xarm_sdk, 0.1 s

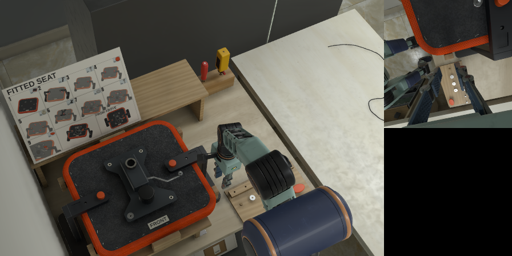R 376 17 288, 0 1 -100, 100 0 0, 35. Base. Camera -265 526 1865, 46 -27 -84, -47 -88 3
arm.set_servo_cartesian([375.8, 16.7, 288.0, -180.0, -0.5, 90.1])
arm.set_gripper_position(214)
base.move(0.0, 0.0, 0.0)

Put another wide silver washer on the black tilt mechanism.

arm.set_servo_cartesian([370.3, -28.1, 257.0, -180.0, 0.0, 90.1])
